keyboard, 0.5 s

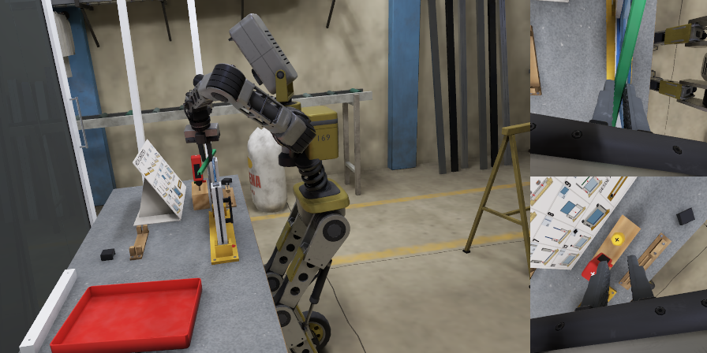R -322 373 1897, -22 97 11, 53 3 85, 24. L -234 391 1483, 2 97 26, 100 0 -6, 13. Base. Camera 1436, -2 31 95, 100 8 0

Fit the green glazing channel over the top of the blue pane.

L> d14 f19 w14 q10 x13
